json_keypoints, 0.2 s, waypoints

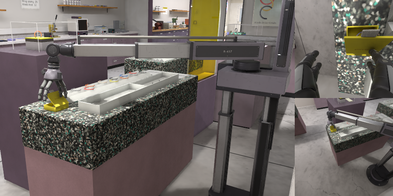R 699 -843 937, 13 1 -99, -99 -1 -13, 126, tips 18 -71 147, 18 71 147, -18 71 147, -18 -71 147. Camera 1700 317 1362, -83 -48 -28, -51 86 1
{"arm": {"points": [683.7, -843.5, 1056.2, 771.6, -842.0, 946.6, 626.7, -843.4, 927.7], "thumb": [18.4, -71.4, 146.7], "index": [18.4, 71.4, 146.8], "middle": [-18.4, 71.3, 146.7], "ring": [-18.4, -70.8, 147.1]}}

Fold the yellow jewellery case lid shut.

{"arm": {"points": [678.7, -873.7, 1056.6, 770.4, -873.0, 950.2, 626.4, -874.6, 926.3], "thumb": [18.4, -71.7, 146.8], "middle": [-18.4, 71.4, 146.8], "ring": [-18.4, -69.9, 147.0]}}
